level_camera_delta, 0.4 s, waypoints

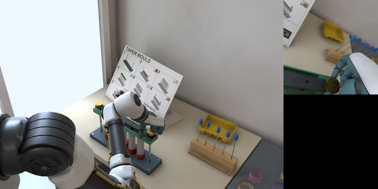R 48 780 865, 0 100 0, 86 0 51, 17, tips 18 24 107, 17 69 107, 7 45 63, -10 42 56, -22 42 51. Base. Camera 1729, 1 56 83, 100 -1 0

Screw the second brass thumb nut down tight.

R501499499499394501500t499500499i500500500m500500500r499500501l500500500 B500500500
